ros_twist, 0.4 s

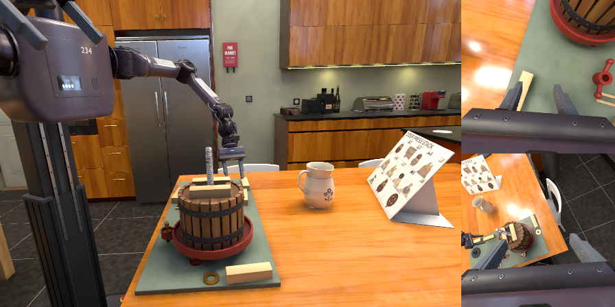R 441 -222 1352, 55 29 -78, 20 -96 -21, 110. L 457 374 911, 29 -37 -88, -78 -62 0, 54. Base. Camera 853 -511 1265, -41 88 -25, 91 41 -3

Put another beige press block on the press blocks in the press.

right_twist: {linear: {x: 0.001, y: 0.001, z: 0.000}, angular: {x: 0.00, y: 0.00, z: 0.00}}
right_gripper: {position: 0.110}
left_twist: {linear: {x: 0.020, y: 0.152, z: -0.093}, angular: {x: -0.02, y: -0.01, z: -0.56}}
left_gripper: {position: 0.054}
cmd_vel: {linear: {x: 0.000, y: 0.000}, angular: {z: 0.000}}
